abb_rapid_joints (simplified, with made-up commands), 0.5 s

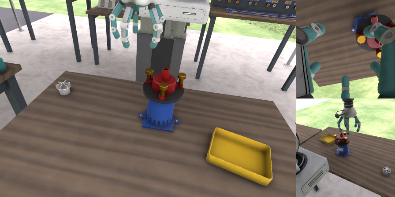R joints 2 14 117 -1 49 -21, 513 -14 288, 0 -1 -100, 94 35 -1, 112, tips 0 -68 147, 60 -20 147, 37 50 147, -37 50 147, -60 -20 147. Torso joints 776. Base. Camera 1047 107 475, -79 -11 -60, -19 98 7
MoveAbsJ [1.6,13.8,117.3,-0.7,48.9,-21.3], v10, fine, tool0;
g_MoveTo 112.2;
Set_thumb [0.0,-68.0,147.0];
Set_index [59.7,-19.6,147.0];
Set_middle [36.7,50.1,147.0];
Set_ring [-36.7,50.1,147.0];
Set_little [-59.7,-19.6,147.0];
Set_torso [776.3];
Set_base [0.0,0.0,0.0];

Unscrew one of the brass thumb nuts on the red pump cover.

MoveAbsJ [-11.7,18.4,112.1,-0.4,49.7,32.6], v300, fine, tool0;
g_MoveTo 75.0;
Set_thumb [0.0,-52.5,147.0];
Set_index [39.3,-13.1,147.0];
Set_middle [23.6,32.2,147.0];
Set_ring [-23.6,32.2,147.0];
Set_little [-39.3,-13.1,147.0];
Set_base [-0.1,-0.1,0.0];
